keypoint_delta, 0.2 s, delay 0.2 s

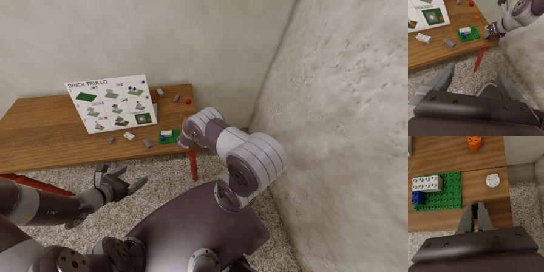R -105 756 470, -12 85 51, 97 0 23, 14. L -283 594 207, 30 66 68, 91 0 -41, 94. Base. Camera 781, 0 83 55, 100 0 0

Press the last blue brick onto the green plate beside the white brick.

R480457505516500504489500497 L500500500
